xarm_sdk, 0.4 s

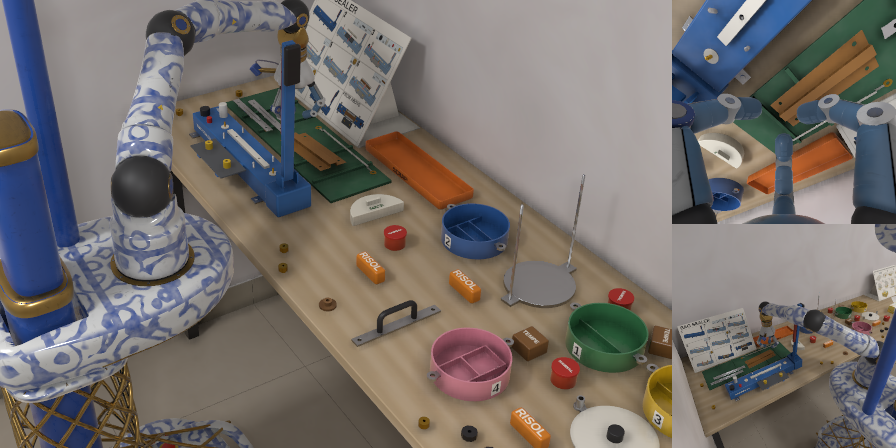R 547 310 148, 0 0 -100, 94 34 0, 35, tips 0 -31 134, 19 11 133, -21 12 133. Base. Camera -392 -1441 1245, 42 70 -58, 86 -52 0
arm.set_servo_cartesian([547.4, 310.3, 148.2, -179.8, 0.1, 110.0])
arm.set_gripper_position(208)
arm.move_thumb(0.0, -30.7, 134.0)
arm.move_index(18.9, 10.9, 132.7)
arm.move_middle(-20.5, 11.7, 132.7)
base.move(0.0, 0.0, 0.0)

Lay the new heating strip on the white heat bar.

arm.set_servo_cartesian([547.2, 310.1, 148.4, -179.8, 0.1, 110.0])
arm.set_gripper_position(138)
arm.move_thumb(0.0, -21.8, 133.1)
arm.move_index(15.9, 9.1, 132.9)
arm.move_middle(-15.5, 8.7, 132.7)
base.move(48.2, 37.7, 0.0)
